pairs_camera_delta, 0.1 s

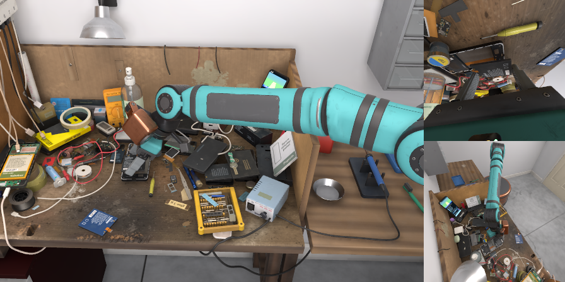R -211 52 1055, -58 64 50, 2 63 -77, 72. Camera 745, 1 -79 -62

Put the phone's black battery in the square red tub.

position x=-1 y=-13 z=-11 rotation rx=+0.1 ry=-0.1 rz=+0.0 grip=-9
